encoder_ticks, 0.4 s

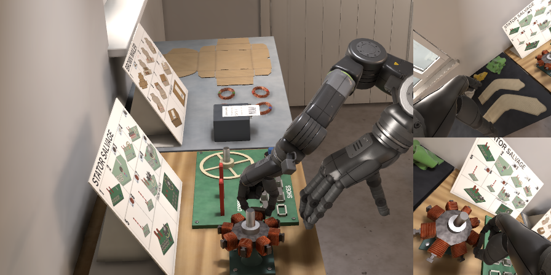R joints 125 28 -112 92 -109 72 -95, 634 -133 97, 0 0 -100, 96 -29 0, 18, tips 15 23 124, 15 69 125, 7 44 69, -10 40 61, -21 40 55. L joints 135 52 -76 91 -93 101 -141, 528 283 360, -1 0 -100, -100 0 1, 96, tips 15 12 123, 21 -106 124, 4 -106 125, -13 -107 122, -28 -104 102. Torso joints 141. Base. Camera 723 1145 939, 1 -89 -45, -100 1 -5
3472,2367,769,3096,813,2864,967,18,15,23,124,15,69,125,7,44,69,-10,40,61,-21,40,55,3589,2634,1188,3083,992,3195,441,96,15,12,123,21,-106,124,4,-106,125,-13,-107,122,-28,-104,102,141,0,0,2048

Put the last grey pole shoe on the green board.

3496,2368,786,3086,841,2884,940,3,16,40,120,17,54,121,7,44,64,-10,40,58,-21,40,52,3589,2634,1187,3083,992,3195,441,96,15,12,123,21,-106,124,4,-106,125,-13,-107,122,-28,-104,102,141,0,0,2048
